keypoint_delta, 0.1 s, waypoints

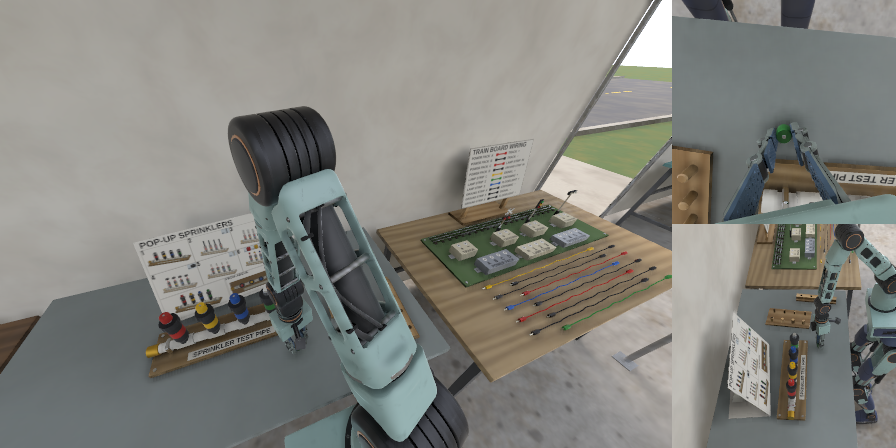R -118 716 312, 0 100 0, -77 0 -64, 24. Base. Camera 754, 0 62 78, 100 0 0

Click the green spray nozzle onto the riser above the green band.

R494439506493500494508500505 B500500500
